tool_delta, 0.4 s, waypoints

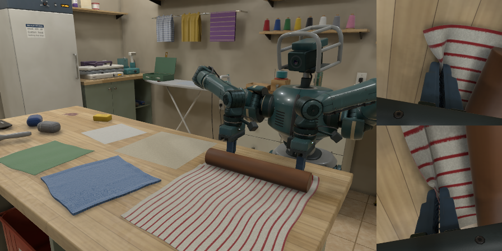R 153 385 913, -2 100 -1, -59 -2 -81, 4. L 348 385 780, -1 100 -1, -59 -2 -81, 3. Base. Camera 398, 0 28 96, 100 0 0

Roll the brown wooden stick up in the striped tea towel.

R499483494501499500502 L501481495502501500503 B500500500
